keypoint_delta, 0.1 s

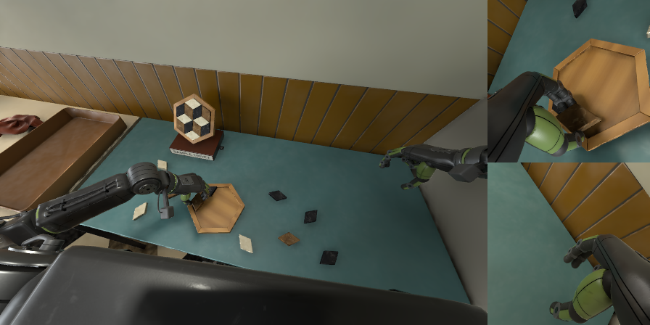R 445 408 249, 0 100 -1, -23 1 97, 61, tips 15 9 124, 24 84 126, 7 85 125, -10 40 66, -21 39 59. L -171 559 236, -10 99 -5, -85 -11 -52, 35, tips 15 -21 124, 24 -71 125, 7 -70 125, -10 -42 56, -22 -42 51. Base. Head 7 54. Camera 624, 0 81 58, 100 0 0

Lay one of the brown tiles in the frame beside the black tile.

R500500500500500500500500500t500500500i500500500m500500500l500500500 L499501501512501507487498491t500489498i499506499m499506499r500500500l501501501 E500501
